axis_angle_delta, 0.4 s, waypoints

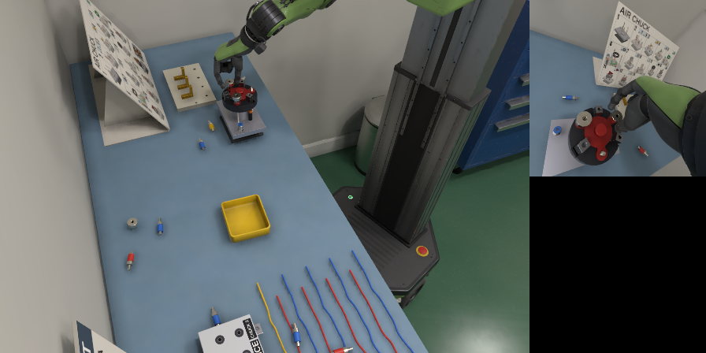R 394 -370 151, 2 1 -100, 57 -82 0, 7, tips 2 31 125, 32 62 125, 6 45 69, -10 42 62. Base. Camera 1022 447 927, -45 -48 -76, -73 68 1

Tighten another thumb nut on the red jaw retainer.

position: -0.1 -0.1 -0.1; rotation: -0.54 0.21 0.81 0.1; gripper: 0.0; thumb: 0.8 1.0 -0.2; index: -0.7 -0.9 -0.2; middle: 0.0 0.0 -0.1; ring: 0.0 0.0 0.0
base: 0.0 0.0 0.0
